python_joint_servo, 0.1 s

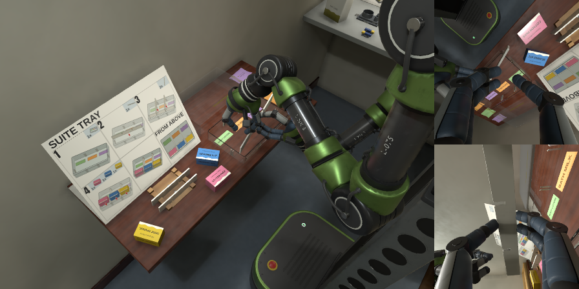R joints -61 -3 48 -146 -95 -31, 407 41 135, 97 26 0, 0 0 -100, 25, tips 0 -20 145, 12 21 146, -12 22 146. L joints -20 -15 126 -30 -86 -124, 401 154 200, 3 -9 -100, 77 63 -3, 17, tips 0 18 146, 12 -16 147, -12 -16 147. Torso joints 817. Base. Camera 56 664 895, 40 -47 -79, -74 -67 2
right.servo_j([-1.073, -0.057, 0.845, -2.552, -1.652, -0.541])
right.gripper.move(0.025)
right.move_thumb(0.000, -0.020, 0.145)
right.move_index(0.012, 0.021, 0.146)
right.move_middle(-0.012, 0.022, 0.146)
left.servo_j([-0.344, -0.258, 2.199, -0.522, -1.501, -2.159])
left.gripper.move(0.017)
left.move_thumb(0.000, 0.018, 0.146)
left.move_index(0.012, -0.016, 0.147)
left.move_middle(-0.012, -0.016, 0.147)
torso.move(0.817)
base.move(0.000, 0.000, 0.000)

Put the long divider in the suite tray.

right.servo_j([-1.073, -0.058, 0.846, -2.550, -1.651, -0.542])
right.gripper.move(0.010)
right.move_thumb(0.000, -0.006, 0.140)
right.move_index(0.012, 0.007, 0.142)
right.move_middle(-0.012, 0.010, 0.143)
left.servo_j([-0.442, -0.263, 2.183, -0.481, -1.407, -2.366])
left.move_index(0.012, -0.017, 0.147)
left.move_middle(-0.012, -0.017, 0.147)
